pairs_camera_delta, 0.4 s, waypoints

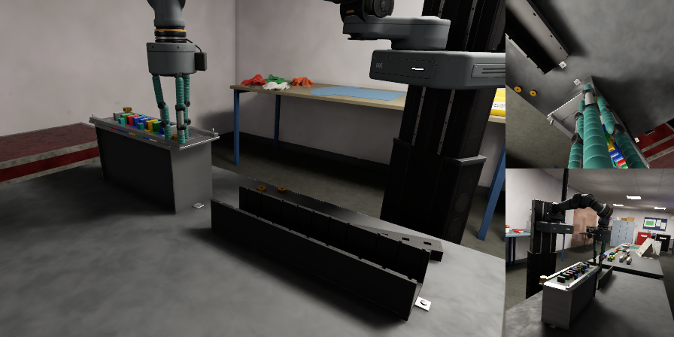R -172 -76 741, -1 93 36, -51 31 -80, 30. Base. Camera 408, 2 -93 -36

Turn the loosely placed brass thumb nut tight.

position x=+0 y=+0 z=+0 rotation rx=+0.4 ry=-20.5 rz=-7.9 | base forward=+0 left=+0 turn_left=+0.0
